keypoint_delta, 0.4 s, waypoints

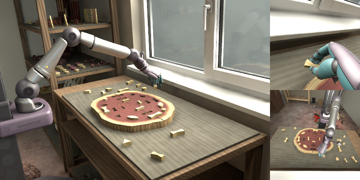R 94 488 1535, 6 97 23, 96 0 -27, 5, tips 15 37 124, 24 56 125, 6 57 125, -10 43 56, -22 42 51. Base. Camera 582, -2 31 95, 100 6 0

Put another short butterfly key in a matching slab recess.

R470501395479500489469500512t503522491i498489496m499490495r500500500l501499501 B500500500
